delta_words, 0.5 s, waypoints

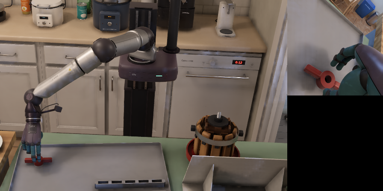R -387 1093 1350, 0 100 0, 9 0 -100, 47, tips 15 16 124, 24 77 125, 7 78 125, -10 40 66, -22 39 59. Base. Camera 2005, 2 50 86, 100 -5 0

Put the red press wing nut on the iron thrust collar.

R down 29 near 1 cw 1 close 1t500499500i500500500m500500500r500500500l500500500
